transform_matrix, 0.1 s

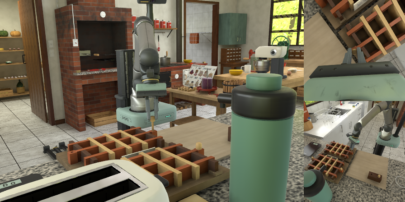R 582 -323 117, 30 -18 -94, -51 -86 0, 16. Base. Camera 1372 -896 395, -79 57 -22, 59 81 -3
matrix: 0.810 -0.507 0.295 0.582 -0.474 -0.862 -0.178 -0.323 0.345 0.005 -0.939 0.117; gripper: 0.016
base: 0.000 0.000 0.000

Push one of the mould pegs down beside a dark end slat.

matrix: 0.810 -0.506 0.295 0.582 -0.474 -0.862 -0.178 -0.323 0.345 0.005 -0.939 0.112; gripper: 0.000
